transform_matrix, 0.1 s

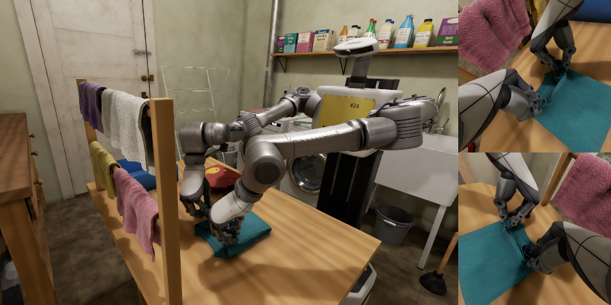R 802 -61 857, -35 4 -94, 81 51 -29, 0, tips 16 38 135, 24 54 136, 3 54 136, -11 51 131. L 801 52 858, -35 -5 -94, -83 49 28, 1, tips 17 -39 135, 27 -55 136, 7 -57 136, -11 -51 131. Base. Camera 1122 397 1252, -62 -71 -34, -76 65 4
right matrix: -0.465 0.813 -0.352 0.802 0.861 0.508 0.037 -0.061 0.209 -0.285 -0.935 0.857; gripper: 0.000; thumb: 0.016 0.038 0.135; index: 0.024 0.054 0.136; middle: 0.003 0.054 0.136; ring: -0.011 0.051 0.131
left matrix: -0.441 -0.827 -0.350 0.801 -0.872 0.486 -0.049 0.052 0.210 0.283 -0.936 0.858; gripper: 0.001; thumb: 0.017 -0.039 0.135; index: 0.027 -0.055 0.136; middle: 0.007 -0.057 0.136; ring: -0.011 -0.051 0.131
base: 0.000 0.000 0.000

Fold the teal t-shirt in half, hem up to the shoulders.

right matrix: -0.466 0.812 -0.352 0.802 0.860 0.509 0.036 -0.062 0.208 -0.286 -0.935 0.855; thumb: 0.021 0.079 0.115; index: 0.020 0.033 0.126; middle: 0.005 0.042 0.129; ring: -0.011 0.052 0.131
left matrix: -0.442 -0.826 -0.350 0.801 -0.872 0.487 -0.047 0.053 0.210 0.284 -0.936 0.856; gripper: 0.000; thumb: 0.022 -0.078 0.115; index: 0.019 -0.033 0.125; middle: 0.006 -0.047 0.130
